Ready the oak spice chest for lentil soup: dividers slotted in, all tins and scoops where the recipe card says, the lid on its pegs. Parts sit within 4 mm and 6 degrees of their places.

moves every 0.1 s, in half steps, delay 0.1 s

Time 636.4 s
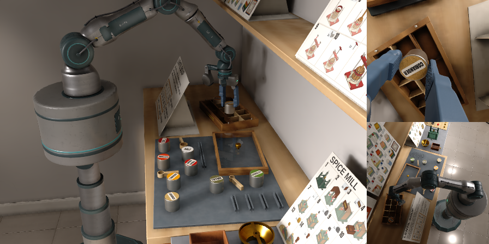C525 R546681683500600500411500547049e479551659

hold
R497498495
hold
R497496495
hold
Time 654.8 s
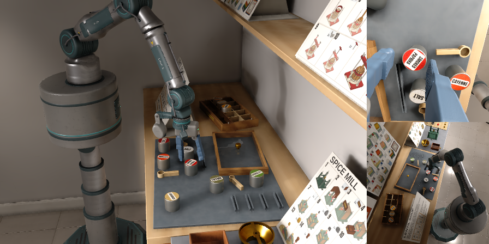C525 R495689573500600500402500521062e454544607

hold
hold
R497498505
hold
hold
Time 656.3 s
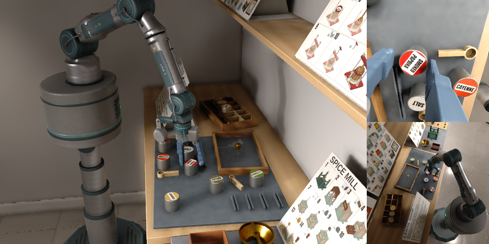C525 R496695574500600500402500522062e456549606

R500502502500500498460
hold
hold
hold
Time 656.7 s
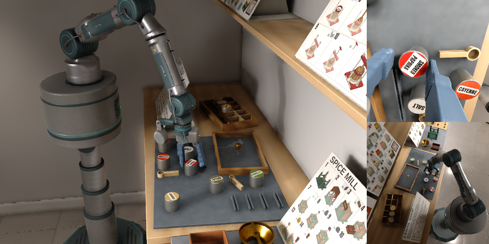C525 R496696574500600500402500522062e457550606

hold
R498496500500500500460
R498496500500500500490
R496496501500500500490
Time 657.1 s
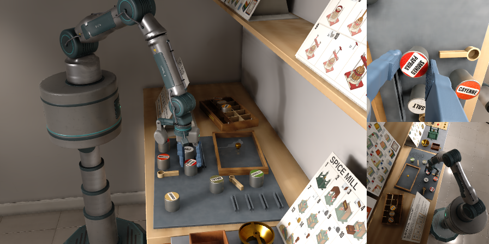C525 R496696574500600500402500522050e457550606

R497498503500500500490
hold
R498492502
R501468506
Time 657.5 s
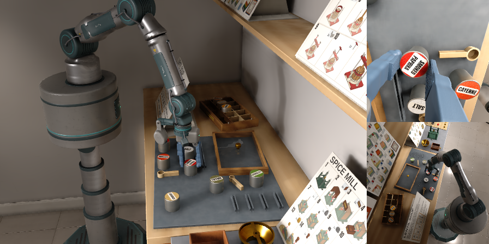C525 R496696574500600500402500522050e457550606

R507440513
R525420539500494500500
R544420570500488500500
R565446597500484500500
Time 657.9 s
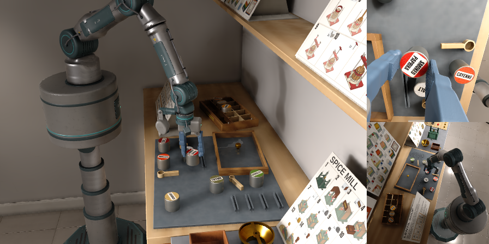C525 R499684579500600500402500519050e456542610

R573478613500482500500
R579498617500482500500
R578498616502482500500
R578498616502480500500
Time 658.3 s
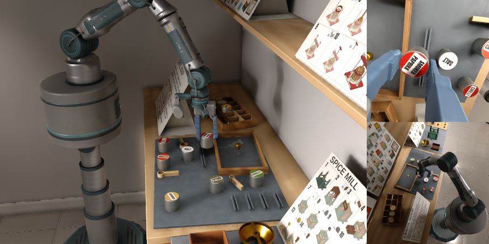C525 R515680601500600499400500507050e462538625

R579498616502480498500
R578498619502482498500
R576498619502484498500
R568498623500490498500
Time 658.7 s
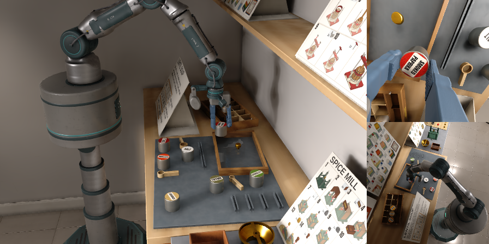C525 R531680625499600500400499494050e470542639

R560498627500496498500
R550498633500504498500
R540500634502510498500
R528500639502520498500
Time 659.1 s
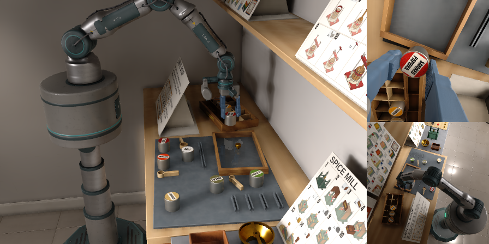C525 R544680651500600499400500493050e476547655

R519500639502526500500
R513498638500530500500
R510500630500530498500
R505500604502524498500
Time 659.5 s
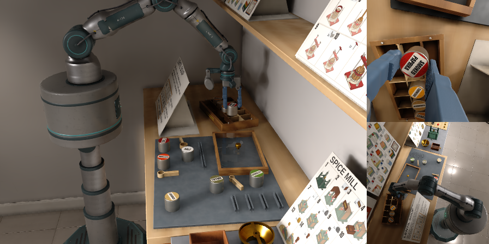C525 R548681679499600499401500511050e478550671

R502498574502516500500
R500496536502510500500
R500498510502504500500
R498498498
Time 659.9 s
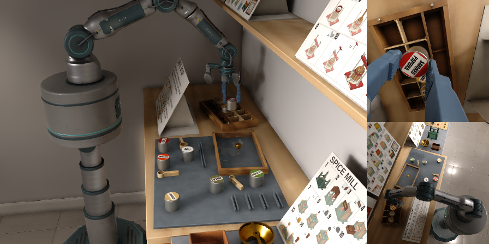C525 R549681693500600500402500522050e478553680

hold
hold
hold
R497496497
hold
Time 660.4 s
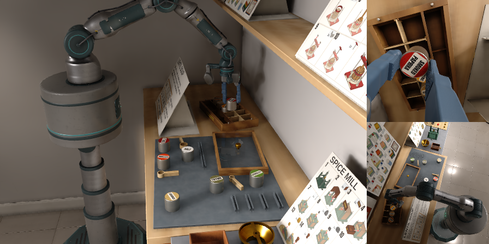C525 R549681692500600500402500522050e478553680

hold
R498498498
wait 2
R498510498
R498522498
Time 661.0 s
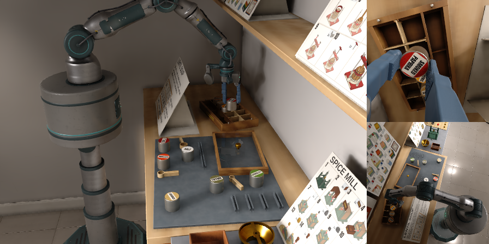C525 R549681692500600500402500522050e478553680

R498530500
R498526500
R498526500
R498528498500500498500
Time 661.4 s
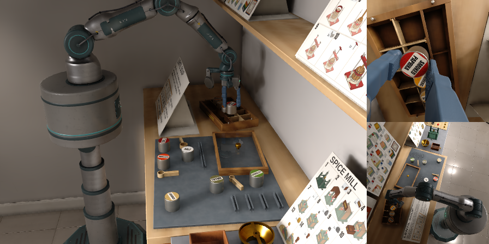C525 R549687692500600500402500522050e480557680

R498530498
R498530498
R498522500
R498512500
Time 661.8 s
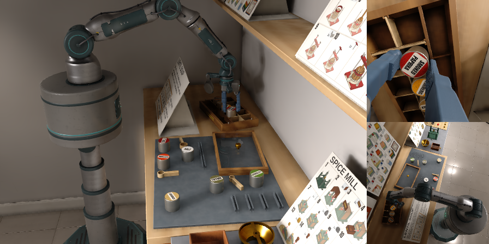C525 R549693692500600500402500522050e481561681

R496504499
R498500498
hold
hold
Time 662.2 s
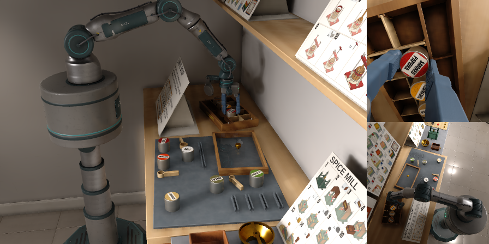C525 R549696692500600500402500522050e482563681

R498498500500500500510
R496498501500500500507
hold
hold
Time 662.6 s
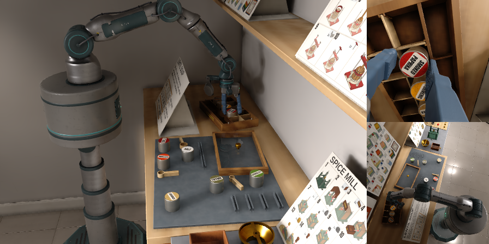C525 R549696692500600500402500522060e482563681

R498496498
hold
hold
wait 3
R496472491500496500500
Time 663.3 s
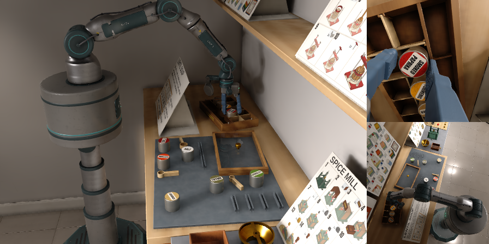C525 R549696692500600500402500522057e482563681

R493450477500490500505
R491448440500472500500
R488468405500456500500
R488486377500444500500
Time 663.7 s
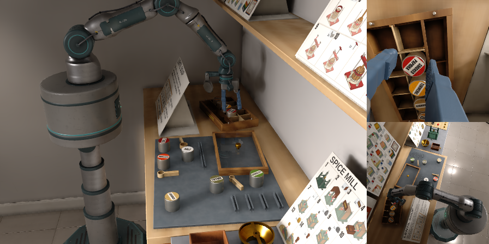C525 R547688684500600500400500508061e480556678

R487494368500440500500
R483498365500440500500
R477498366500446500500
R464498371498456499500
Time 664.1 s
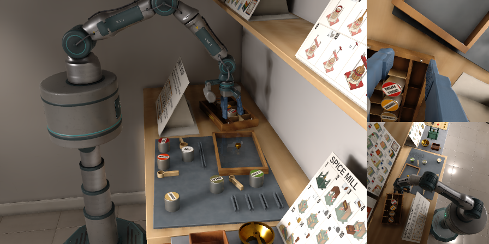C525 R545687657500600501405501468062e479553662

R449496377497468501500
R430496387497486501500
R416498395498502499500
R400500409500518500500
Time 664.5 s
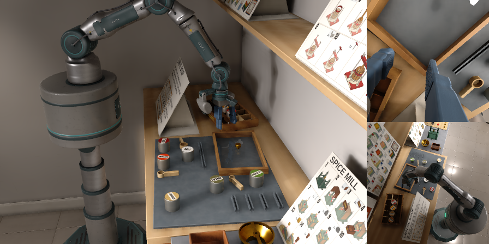C525 R534687633500600501413500451062e476549647

R392500418499528502500
R387500426497536501500
R386500427497538501500
R384498427499540502500
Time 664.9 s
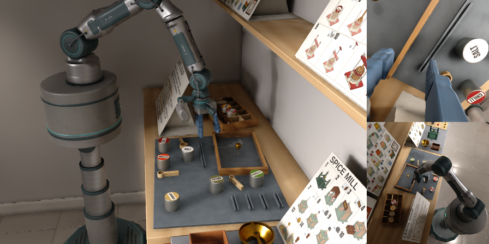C525 R512688615501600500405501470062e468541634

R386498427499540502500
R384500427500538502500
R386500429498538502500
R388500430498538502500
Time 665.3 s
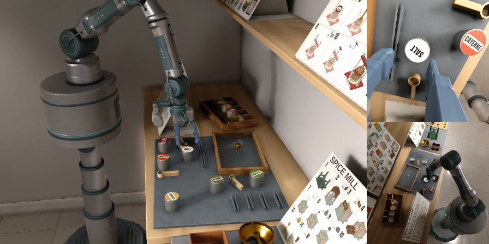C525 R489688600501600501400501496062e458536621

R396500434498536502500
R416498448500528502500
R441498463500520502500
R469498483
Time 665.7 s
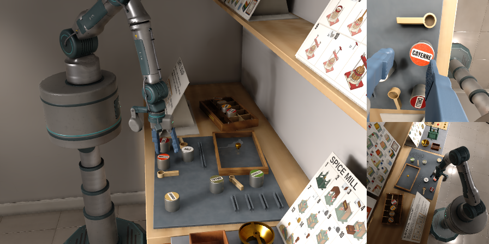C525 R470688587501600501402501519062e448534609

R489498496498504500500
R498498500
hold
R498500500
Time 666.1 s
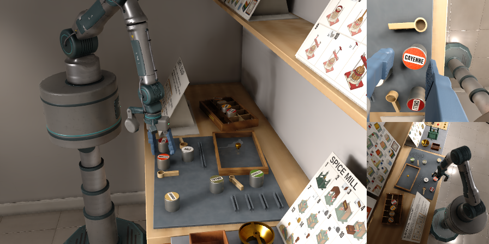C525 R468689586500600500403500522062e446534607

R498506500
R500512502
R500520502
R502524501
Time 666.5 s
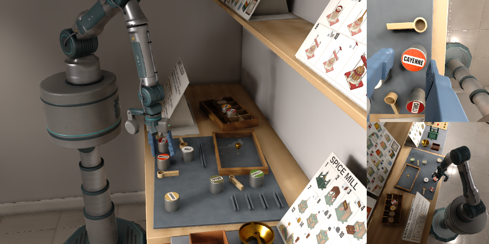C525 R468691586500600500403500522062e446535606

R500524500
R500518500500500500460
R500508502500500500460
R500502502500500500460
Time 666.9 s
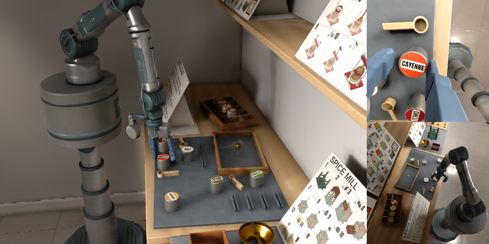C525 R468696586500600500403500522054e448539604

R498498502500500500490
R498498500500500500490
R498498500500500500490
hold
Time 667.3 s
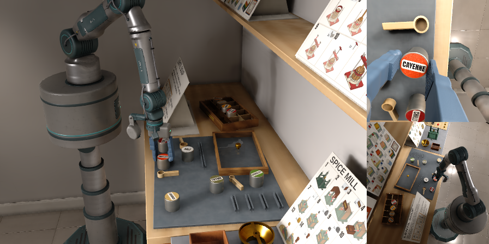C525 R469696586500600500402500522050e449540604

hold
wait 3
R498498502
R499500504
hold
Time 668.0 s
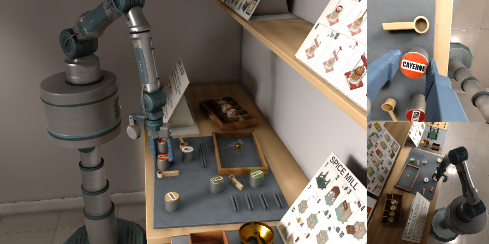C525 R469696586500600500403500522050e449540604

hold
hold
R499472506500498500500
R507442511500496500500
R533420527500486498500
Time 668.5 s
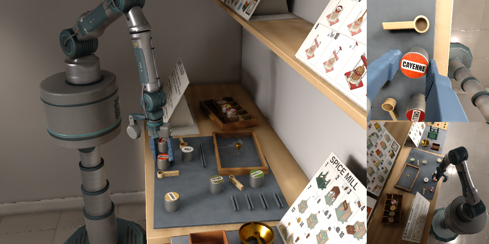C525 R469695586500600500402500522050e448539605

R560420548500476500500
R587446565500466500500
R603474575500460500500
R608496581502458500500
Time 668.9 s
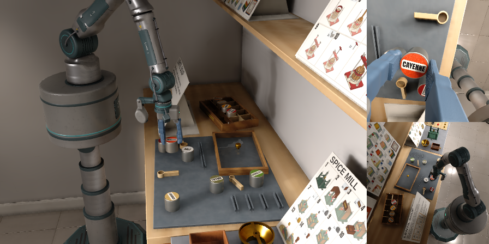C525 R480680594500600499400500507050e449528617

R610498580502458498500
R608500581502458498500
R609500582500456498500
R608500585500458498500
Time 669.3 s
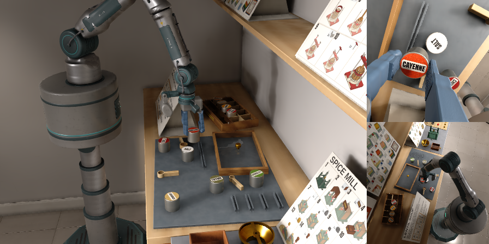C525 R503680610499600500403499477050e460532630

R607498586501464498500
R602498590501478498500
R595500598
R587500606502510496500
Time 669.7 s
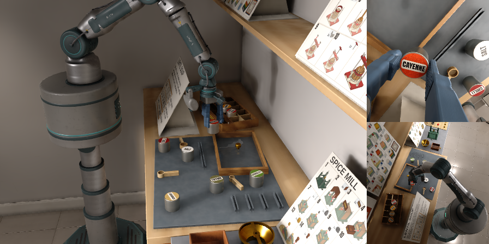C525 R525680628499600499411498454050e470539643

R579500613502526496500
R567500618501544498500
R559500623501558498500
R553500622501566498500
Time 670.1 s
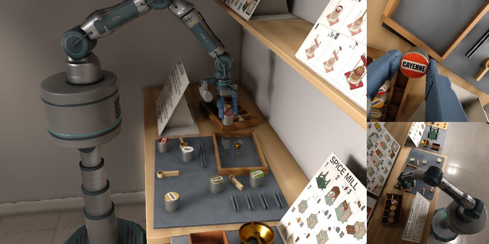C525 R541680650499600499405499469050e476546657

R545500617500568498500
R537500593502556498500
R525500565502540500500
R510498531502520500500
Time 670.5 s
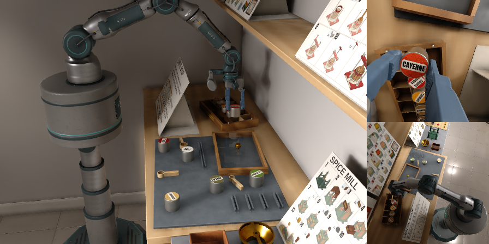C525 R551681673500600499401500513050e479553670

hold
hold
R498496498
hold
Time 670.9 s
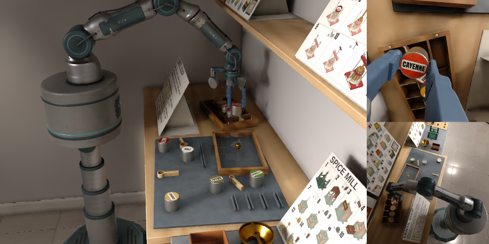C525 R553681677500600500402500522050e480555672

hold
R498510498
R498522498
R498528498
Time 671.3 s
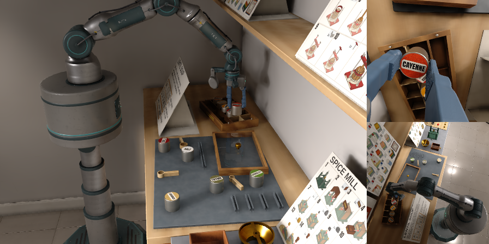C525 R553682677500600500402500522050e480555672

R498526498
R498528500500500498500
R498530500
R496530501
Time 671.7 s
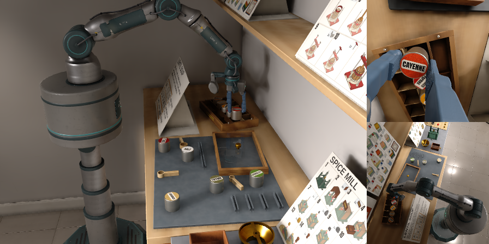C525 R553688677500600500402500522050e482560672

R498526500
R498522500
R498514500
R498506500
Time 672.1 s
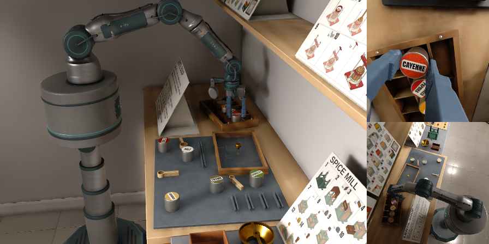C525 R553694677500600500402500522050e483564672

R496500501
hold
hold
hold
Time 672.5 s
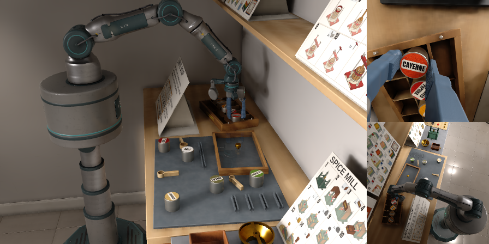C525 R553695678500600500402500522050e483565672

hold
R498496498
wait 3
R496498499500500500510
R496498499500500500507
hold
hold
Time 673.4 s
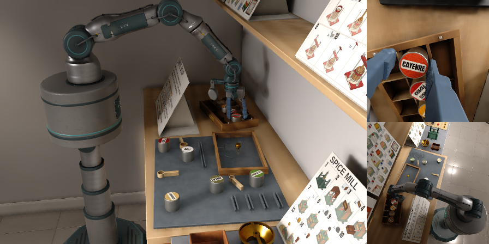C525 R553695677500600500402500522057e483565672

hold
hold
R494472493500496500500
R489450480500490500505
R480448445500472500500
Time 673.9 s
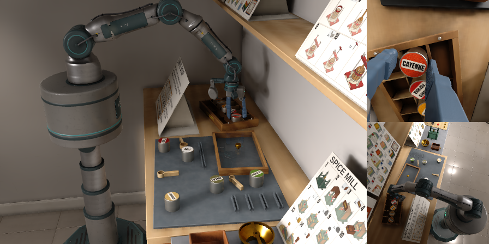C525 R553692676500600500402500520057e483564672

R469470412500454500500
R463488386500442500500
R458494379500440500500
R446496380500446500500
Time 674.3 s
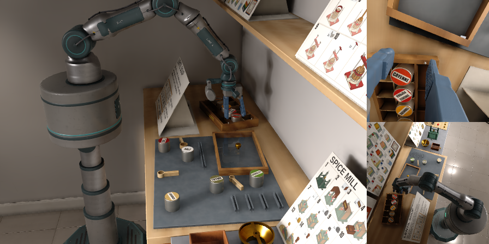C525 R547687658500600500401500487062e480554663

R433496388500456500500
R413498403
R396500423499498502500
R382500445497522501500
